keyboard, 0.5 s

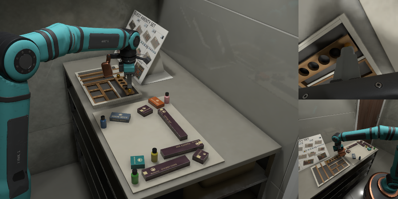R -88 674 1195, 0 100 0, 9 0 -100, 0. Camera 744, 0 53 85, 100 -1 0

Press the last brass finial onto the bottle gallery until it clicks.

> a1 f14 w1
